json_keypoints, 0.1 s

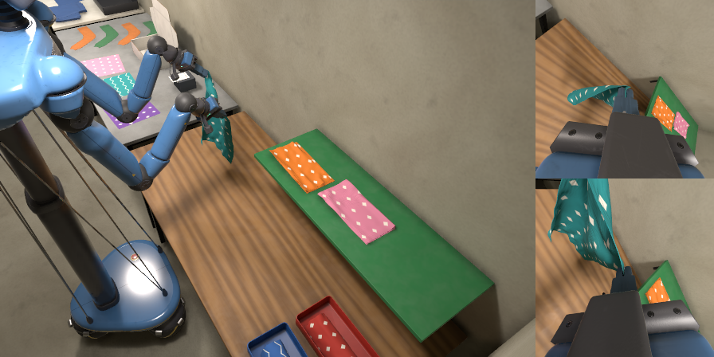R 587 -102 445, 72 28 -64, 70 -30 65, 2. L 610 98 519, 74 -12 -67, 34 -79 51, 2. Base. Camera 84 -1242 1348, 38 59 -72, 85 -52 2
{"right": {"points": [501.5, -135.6, 522.1, 579.7, -98.3, 438.3, 595.1, -104.9, 452.6]}, "left": {"points": [521.4, 111.8, 599.2, 613.3, 89.1, 524.7, 605.9, 106.3, 513.5]}, "base": [0.0, 0.0, 0.000]}

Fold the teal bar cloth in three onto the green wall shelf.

{"right": {"points": [493.9, -130.5, 537.5, 576.7, -101.4, 455.0, 590.0, -106.3, 469.0]}, "left": {"points": [513.4, 125.0, 598.5, 605.2, 95.9, 526.2, 596.7, 109.1, 513.1]}, "base": [0.0, -0.1, 0.000]}
